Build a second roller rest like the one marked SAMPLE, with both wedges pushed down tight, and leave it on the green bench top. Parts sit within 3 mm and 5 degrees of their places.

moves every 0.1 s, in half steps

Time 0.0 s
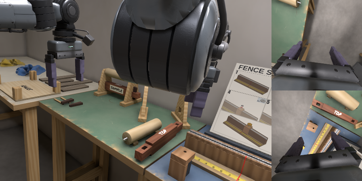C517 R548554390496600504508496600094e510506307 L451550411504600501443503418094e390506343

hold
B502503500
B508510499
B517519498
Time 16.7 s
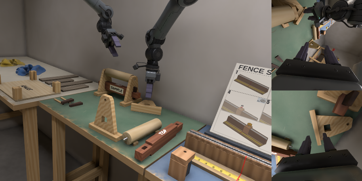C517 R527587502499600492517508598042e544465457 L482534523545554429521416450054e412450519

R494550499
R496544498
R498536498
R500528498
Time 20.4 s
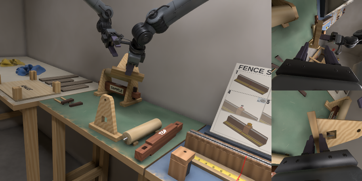C517 R498554491480585549502450587019e576453437 L481534523545554429521416450054e412450519

hold
R498500500502500500500
hold
hold
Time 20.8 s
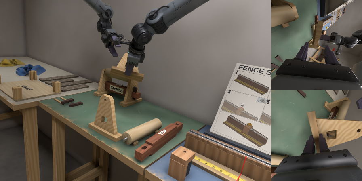C517 R498554491480584550502449586019e576453437 L481534523545554429521416450054e412450519

L513512483
L523528464
L528534455
L527532460
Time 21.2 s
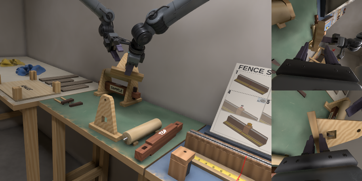C517 R498554491480584550502449586019e576453437 L486540515545554428521416450054e412455517

L523526464
L520522470500500500460
L511514483500500500460
L504504496500500500460
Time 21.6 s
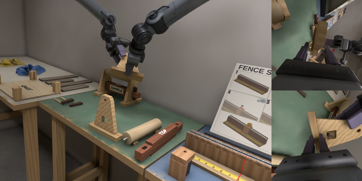C517 R498554491480584550502449586019e576453437 L490544510545554428521416450054e413459515

L498500502500500500500
L500498502500500500460
L500500500500500500465
L500500500
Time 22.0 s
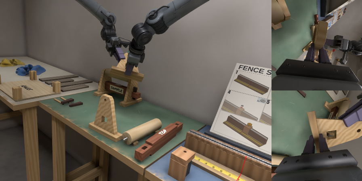C517 R498554491480584550502449586019e576453437 L490543510545554428521416450018e413459515

hold
hold
hold
R500498500500500500521
hold
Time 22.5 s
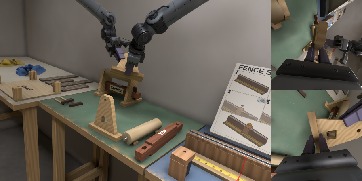C517 R498554491480584550502450586019e576453437 L490543510545553428521416450018e413459515

hold
hold
hold
hold
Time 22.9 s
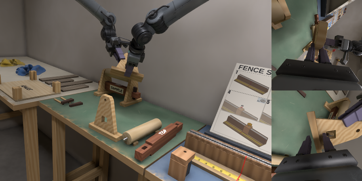C517 R498554491480584550502449586040e576453437 L490544510544554428521416450018e413459515

hold
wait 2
R503490494
R507478485
R512478477500508502500
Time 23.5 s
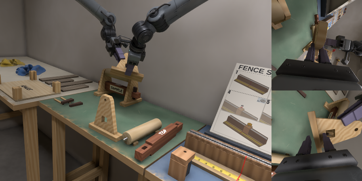C517 R499551489480584550502449586040e578451436 L490544510544554428521416450018e413459515

R517484468501516506500
R522502458503530512500
R530520453503542516500 L502500500500502498500
R530530449502546518500 L510504495508508495500
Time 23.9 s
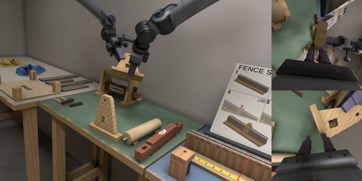C517 R504551481484582555525450583040e583455426 L490544510544554428520416450018e414459515

R532532451504548518514 L519506492517514490500
R532534453504548518500 L529508489527522486500
R532536451504548518500 L535510487531526483500
R534534453504548518500 L541512488533528483500
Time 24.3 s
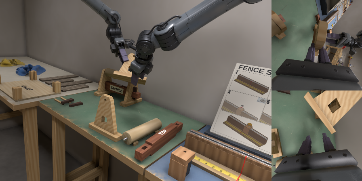C517 R511559470494580560560454566040e583464414 L496546508539563433504426433018e417456515

R532534451504548518500 L539514489535528481500
R532534453504548518500 L539512489535530481500
R530534451502548518500 L539512489535530481500
R534534451503548516500e483542445 L543510488535528481500
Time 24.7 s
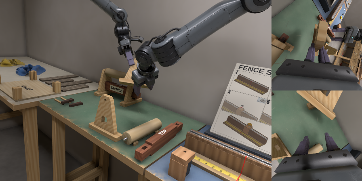C517 R517566460504579562583463542054e581472406 L503549506534574442481445419018e423453515

R534534451503548516500 L539512489535528483500
R532536449502548518500 L539512489535528483500
R532534453504548518500 L543510490535528481500
R530536449504548518500e482526451 L541510490533528481500
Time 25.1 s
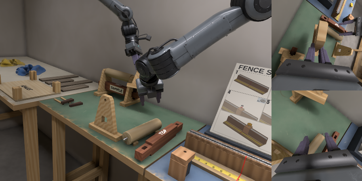C517 R525574448518579558597476503054e578479395 L514552503534584458454476415018e429450514

R530536447502548518500e483522447 L537508491531528483500
R532536447501548516500 L532506493527522486500
R532534451503548516500 L524504496519516490500
R528534449504546518500 L512502497510508495500
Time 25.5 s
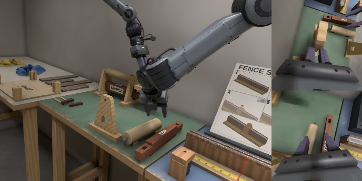C517 R532582436528581551594489467054e575482385 L521553501536588469438498422018e434449512

R530534451501544516500
R525528460501536514500
R516520471501526510500
R509510483501514506500
